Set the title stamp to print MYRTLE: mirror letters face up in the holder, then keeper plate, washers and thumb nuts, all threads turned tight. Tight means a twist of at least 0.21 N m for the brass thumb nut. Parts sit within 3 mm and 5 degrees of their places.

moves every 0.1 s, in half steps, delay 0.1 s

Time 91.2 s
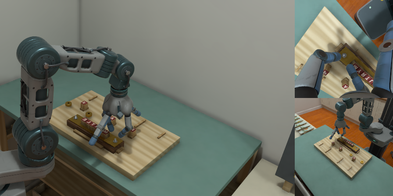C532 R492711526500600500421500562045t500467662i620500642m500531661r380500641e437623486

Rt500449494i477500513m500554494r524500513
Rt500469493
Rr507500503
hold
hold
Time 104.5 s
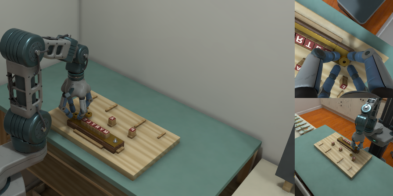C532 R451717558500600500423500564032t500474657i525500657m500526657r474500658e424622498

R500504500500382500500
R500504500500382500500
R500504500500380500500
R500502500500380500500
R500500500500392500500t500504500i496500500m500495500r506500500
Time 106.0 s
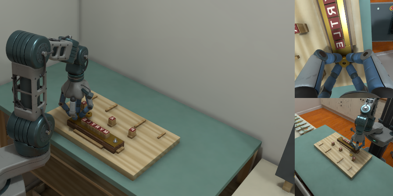C532 R451718558500600500404500529022t500480656i521500657m500521657r480500657e425623498

R500500500500620500500
R500500500500620500500
R501498502500622500500
R501498502500622500500
R501500502500620500500
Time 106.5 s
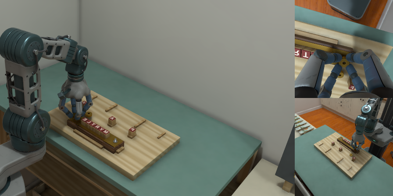C532 R451718558500600500484500599022t500480656i521500657m500521657r480500657e420622501

R501500502500620500500
R501500502500620500500
R503500501500620500500
R503498501500620500500
R503498501502622499500
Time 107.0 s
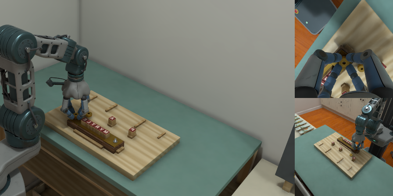C532 R451718558500600500580500559022t500480656i521500657m500521657r480500657e414622505

R503500501502622499500
R503500501500622500500
R503500501500620500500
R503500501500620500500
R503498501502622499500
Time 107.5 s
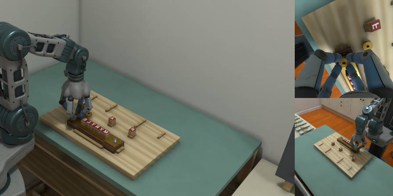C532 R450719558500600500589500455022t500480656i521500657m500521657r480500657e409622509

R503500501502622499500
R503500501500620500500
R503500501500620500500
R502500499500622500500
R502498499499610498500t500504498i493500497m500492497r508500497
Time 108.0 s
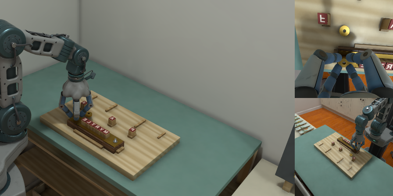C532 R451719559500600500499500400022t500480656i520500656m500521657r480500657e404623512

R502500499499588498500t500499500i501500500m500499500r501500500
R502500499500558500500t500498500i502500500m500502500r498500500
R502500499500526500500t500497500i503500500m500503500r497500500
Rr498500499
hold
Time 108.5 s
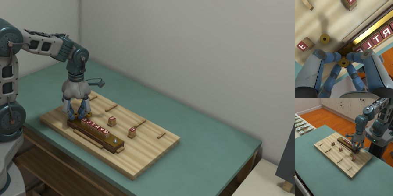C532 R451719558500600500445500416028t500477657i523500657m500524658r476500658e403623514

hold
R500498500500472500500
R500496500500442500500
R500494500500412500500m500501500r498500500
R500494500500392500500t500499500i501500500
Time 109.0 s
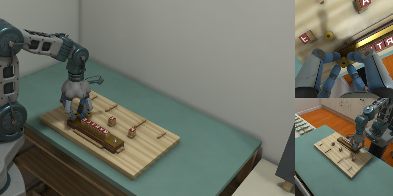C532 R451718558500600500480500402029t500476657i524500657m500525658r475500657e404623513

R500496500500382500500
R500500500500378500500t500498501i501500501
R500502500500378500500i501500501
R500500500500380500500
R500498500500380500500i501500500
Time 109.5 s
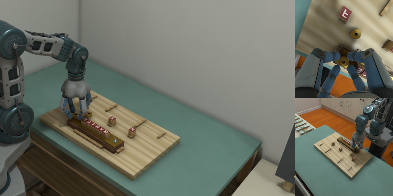C532 R451717559501600500578499438032t500474657i525500658m500525658r474500657e407622509

R500500500498378501500
R500500500498378501500
R500500500498380501500
R500500500501380502500
R502500499501380502500
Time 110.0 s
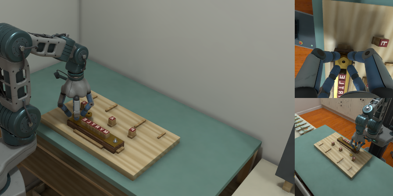C532 R451718559500600500591500542032t500474658i526500657m500525658r474500657e413622505

R502500499500380500500
R500500500500380500500
R500500500500380500500
R500500500500378500500
R500500500500378500500
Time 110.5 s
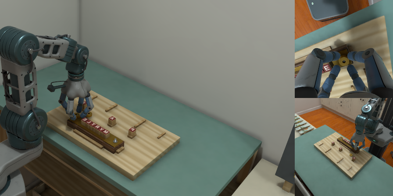C532 R451718558500600500502499600032t500474658i526500657m500525658r474500657e419622501

R500500500499380498500
R500500500499380498500
R500500500500380500500
R500502500498380501500
R500502500500380500500
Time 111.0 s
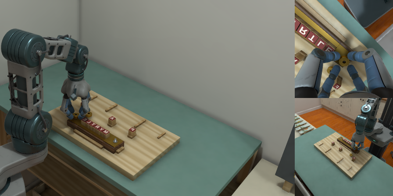C532 R451718558500600500412500547032t500474658i526500657m500525658r474500657e425623498

R500504500500378500500
R500504500500378500500
R500502500500380500500
R500500500500384500500t500505500i495500500m500494500r505500500
R502500499500402500500
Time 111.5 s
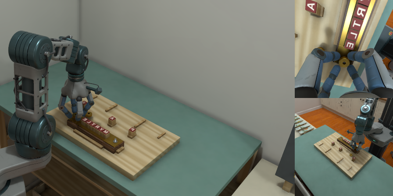C532 R451718559500600500418500442030t500475658i525500657m500524658r474500657e430623497

R500500500500430500500t500505500i495500500m500494500r505500500
R500500500500486500500t500505500i495500500m500499499r502500500
R500500500500540500500t500501499i498500499m500496498r502500499
R500500500500584500500t500505497i493500496m500490495r508500496
R500500500502610499500t500508496i488500494m500484493r514500494
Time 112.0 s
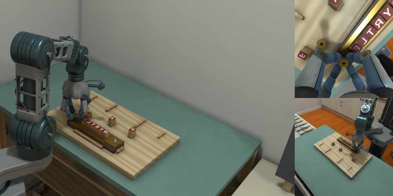C532 R451718558500600500417500444024t500479657i521500657m500522658r478500657e430623497

R500500500502620499500t500510495i485500492m500482491r516500492
R500500500500622500500i486500493m500483492r515500493
R500500500500622500500
R501498502500620500500e476500511
R501498502500620500500
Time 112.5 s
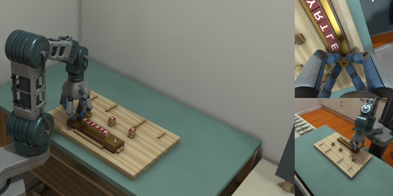C532 R451719558500600500413500549022t500480657i520500657m500521658r479500657e425623498

R501500502500620500500
R501498502500622500500
R501498502500622500500
R503500501500620500500
R503498501502620499500
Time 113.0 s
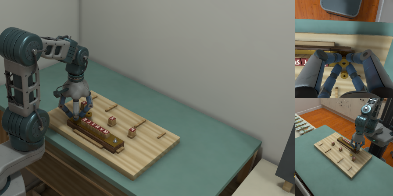C532 R451719558500600500504500600022t500480657i520500657m500521657r479500657e419623501

R503498501500622500500
R503500501500622500500
R503500501500622500500
R503498501500620500500
R503498501500620500500
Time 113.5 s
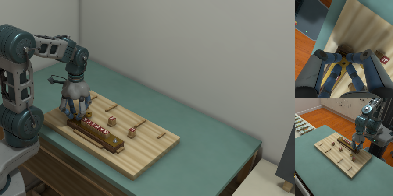C532 R450719558500600500591500541022t500480657i520500657m500521657r479500657e414623505

R503500501500622500500
R503500501499622498500
R503498501499620498500
R502498499502620499500
R502500499502622499500
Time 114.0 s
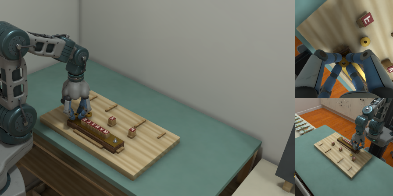C532 R451719559500600500577500437022t500480657i520500657m500521657r479500657e408623509

R502500499500622500500
R502498499500622500500
R502498499500620500500
R502500499500616500500t500507497i489500495m500488495r511500495
R502500499500598500500t500502499i496500498m500496498r504500498
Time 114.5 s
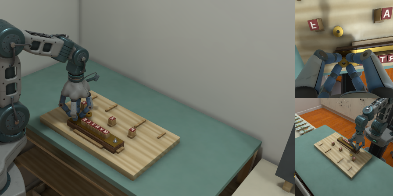C532 R451719559500600500479500402022t500480657i520500657m500521658r479500657e404623513

R502498499499574498500t500499500i501500500m500501500r499500500
R500498500499542498500t500497500i503500500m500503500r497500500
R500500500t500497500i504500500m500503500r497500500
Ri503500500
hold
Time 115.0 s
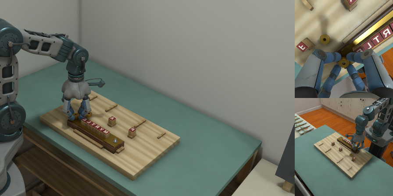C532 R451719558500600500446500416029t500476657i524500657m500525658r475500657e403623514

Rt500499500m500501500
R500498500500486500500t500498500i501500500
R500496500500460500500r499500500
R500496500500428500500
R500496500500400500500
R500496500500386500500i501500501
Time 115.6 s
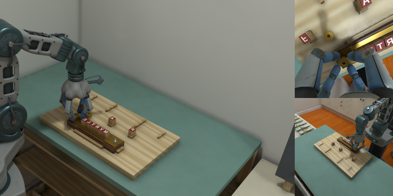C532 R451718559501600500481500402032t500474657i525500657m500525658r474500657e404623512

R500498500500380500500
R502500499498380501500
R502500499498380501500
R500500500500380500500
R500500500501378502500
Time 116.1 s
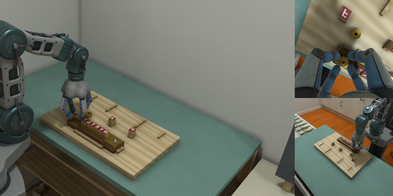C532 R451718558501600500578499438032t500474657i526500658m500525658r474500657e408623508

R500500500500380500500
R502500499500380500500
R500498500500380500500
R500500500498380501500
R500500500498380501500
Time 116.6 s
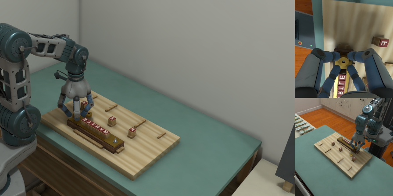C532 R451718559501600500590499543032t500474657i526500658m500525658r474500657e413623504

R500500500500380500500
R500500500500380500500
R500500500500380500500
R500500500500378500500
R502500499500378500500
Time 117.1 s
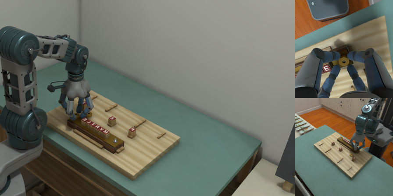C532 R451718559500600500503500600032t500474657i526500658m500525658r474500657e420623501

R500500500500380500500
R500500500500380500500
R500500500500380500500
R500502500500380500500
R500504500500380500500
